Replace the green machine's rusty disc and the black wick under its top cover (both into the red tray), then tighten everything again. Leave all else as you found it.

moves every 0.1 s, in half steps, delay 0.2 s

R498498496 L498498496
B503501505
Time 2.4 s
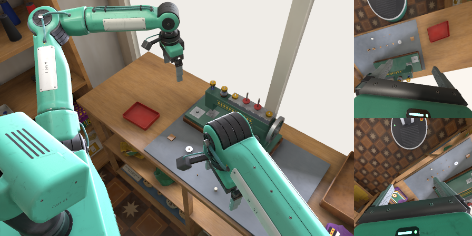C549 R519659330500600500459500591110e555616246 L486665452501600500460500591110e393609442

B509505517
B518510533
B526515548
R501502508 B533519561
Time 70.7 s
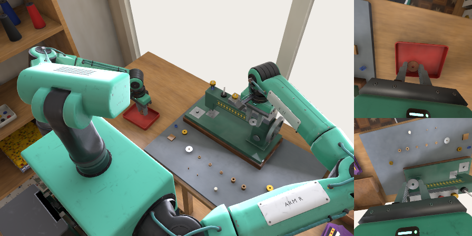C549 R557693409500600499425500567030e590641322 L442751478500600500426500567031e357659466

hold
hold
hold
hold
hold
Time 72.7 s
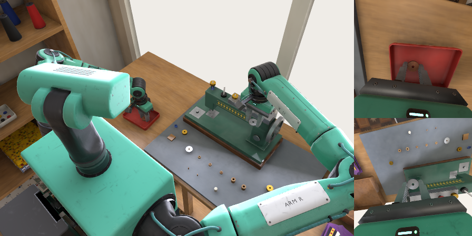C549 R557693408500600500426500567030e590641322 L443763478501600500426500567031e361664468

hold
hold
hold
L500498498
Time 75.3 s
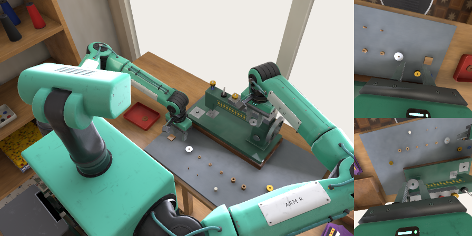C549 R557693408500600500426500567030e590641322 L493745431500600500426500567044e418666476

L511528487
L500518496
L496508498
hold
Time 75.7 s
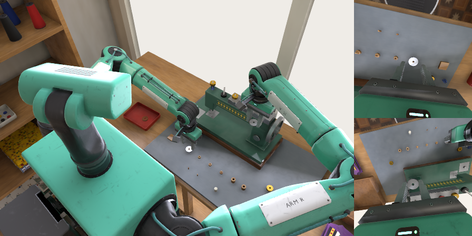C549 R558693408500600500426500567030e590641322 L498750425500600500425500567044e424669474

hold
hold
hold
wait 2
L498500500
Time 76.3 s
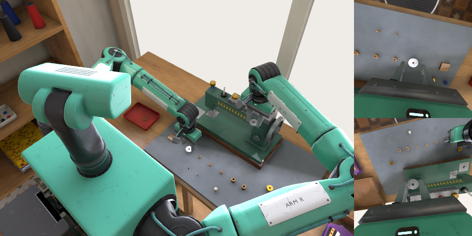C549 R558693408500600500426500567030e590641322 L498751425500600500425500567044e423670474

hold
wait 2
L498518502
L501536506
L500540504
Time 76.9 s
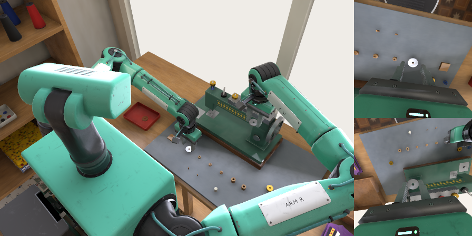C549 R558693408500600500426500567030e590641322 L498752426500600500425500567044e423670474

L500528500
L498516498
L498506498
hold
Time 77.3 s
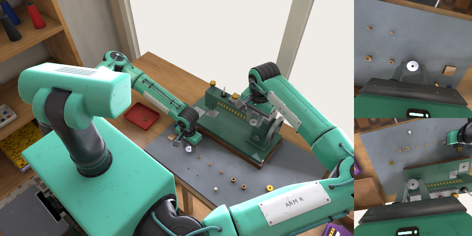C549 R558693408500600500426500567030e590641322 L498759427500600500426500567044e424674473

hold
L498498500500500500460
L500498498500500500460
L500498498500500500460
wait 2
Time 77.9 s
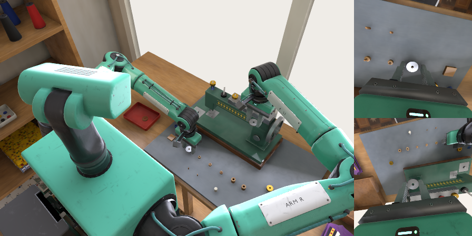C549 R558693408500600500426500567030e590641322 L498760427500600500425500567044e423675473

L498498498500500500463
hold
hold
hold
hold
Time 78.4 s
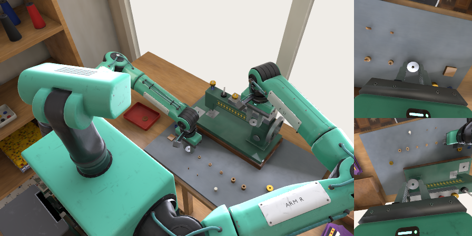C549 R558693408500600500426500567030e590641322 L498760426500600500426500567031e424675473

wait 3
L498492500
L498484500
L500472498
L500462498e502476504
L498442498e499466506
L498420500e499456506
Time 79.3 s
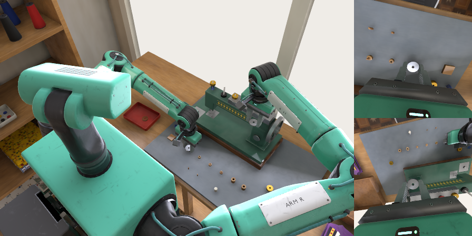C549 R558693408500600500426500567030e590641322 L498757427500600500426500567031e423673473

L502404500e493450509
L506394503e497446506
L511396511e498448504
L518398516e504446502
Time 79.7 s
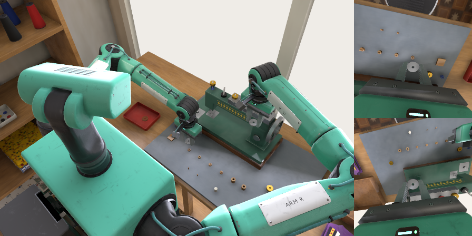C549 R558693408500600500426500567030e590641322 L498742427500600500426500567031e422664475

L529400525
L538406534
L547416543
L554424548
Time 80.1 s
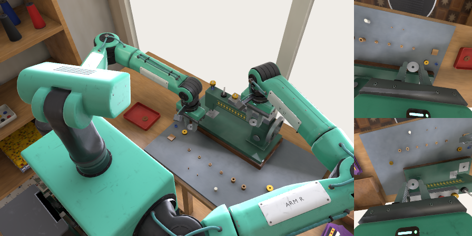C549 R557693408500600500426500567030e590641322 L502720430500600500426500567031e422653476

L563434555
L567442559
L568448561e547476484
L568450563e550476482
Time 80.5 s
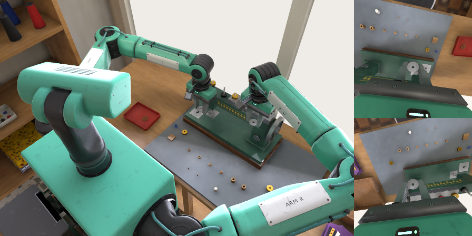C549 R558693408500600500426500567030e590641322 L514704440500600499426500567031e427646474

L570452562e552482480
L568456561e556486477
L556480548e552494478
L540504534
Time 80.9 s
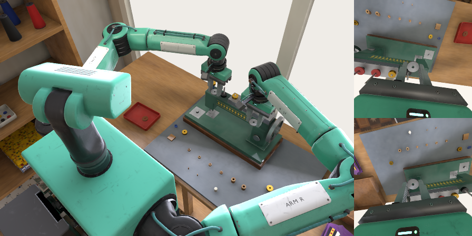C549 R558693408500600500426500567030e590641322 L528694453500600499426500567031e437641471

L518522518
L503526506
R496498498 L496520498
L496510496
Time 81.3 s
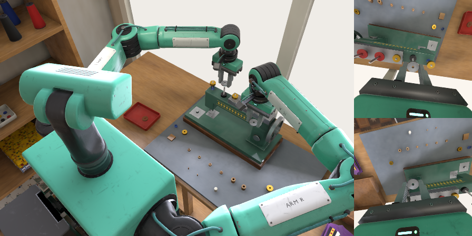C549 R558693408500600500426500567030e590641322 L538694461500600500426500567031e444642468

hold
L498500498
hold
hold
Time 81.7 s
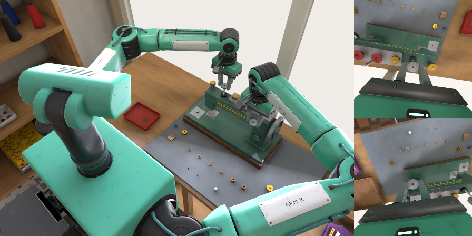C549 R557693408500600500426500567030e590641322 L537696461500600500426500567031e444643468

L498502498
L498506500502500500500
L498508500
L500508500
hold
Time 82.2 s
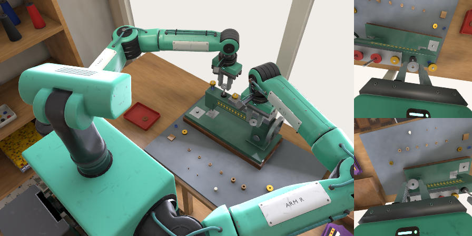C549 R558693408500600500426500567030e590641322 L537697461500600500426500567031e444643468

L498500498
hold
hold
L498520498
L498542498
